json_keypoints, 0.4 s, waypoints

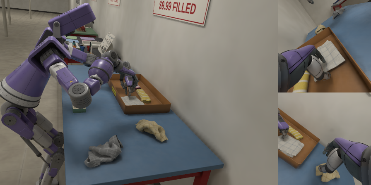R 494 -246 232, 17 1 -99, 98 7 17, 41, tips 15 19 124, 21 75 125, 4 75 125, -12 75 122. L 602 63 41, 1 -4 -100, -15 99 -4, 24, tips 15 -19 124, 15 -73 125, 6 -44 74, -10 -40 66. Base. Camera 100 -1418 694, 34 86 -37, 94 -32 12
{"right": {"points": [474.2, -247.5, 350.1, 464.0, -248.4, 226.7, 524.4, -244.2, 236.9], "thumb": [14.6, 19.1, 124.1], "index": [21.3, 75.5, 125.0], "middle": [3.6, 75.4, 124.9], "ring": [-12.5, 75.4, 121.6]}, "left": {"points": [600.7, 68.3, 160.5, 598.3, 85.3, 39.6, 604.8, 41.5, 41.5], "thumb": [15.1, -19.2, 124.4], "index": [15.5, -73.3, 125.3], "middle": [6.1, -43.8, 74.4], "ring": [-9.9, -40.2, 66.5]}, "base": [0.0, 0.0, 0.000]}

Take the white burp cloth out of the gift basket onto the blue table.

{"right": {"points": [474.2, -247.5, 350.2, 464.1, -248.3, 226.7, 524.3, -244.1, 237.0], "thumb": [14.8, 19.4, 124.1], "middle": [3.6, 75.5, 124.9], "ring": [-12.4, 75.5, 121.6]}, "left": {"points": [600.9, 68.2, 143.9, 599.1, 82.7, 23.3, 604.5, 45.1, 24.7], "thumb": [15.1, -24.8, 123.9], "index": [15.5, -68.1, 124.7], "middle": [6.8, -43.9, 74.5], "ring": [-9.9, -40.2, 65.0]}, "base": [0.0, 0.2, 0.000]}
